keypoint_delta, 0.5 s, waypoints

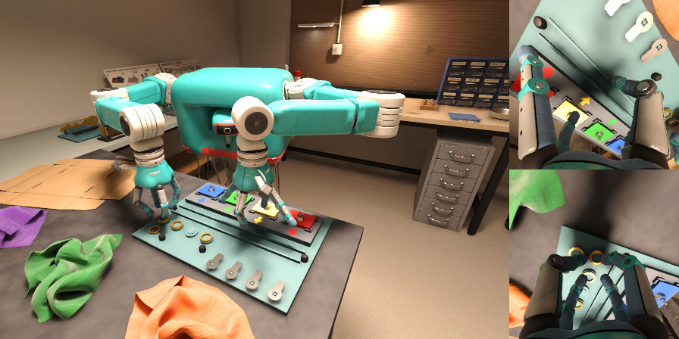R -236 364 517, -1 100 0, 82 1 57, 33, tips 0 -23 123, 23 0 123, 0 23 123, -23 0 123. L -10 345 465, -1 100 0, -51 -1 -86, 70, tips 0 41 123, 91 0 113, 0 -42 124, -90 0 114. Base. Camera 1221, -1 46 89, 100 3 0

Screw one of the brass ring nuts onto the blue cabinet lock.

R500502500497501496504501501t500500500i500500500m500500500r500500500 L500500501501500503497500495t500499500i503500497m500500500r497500497
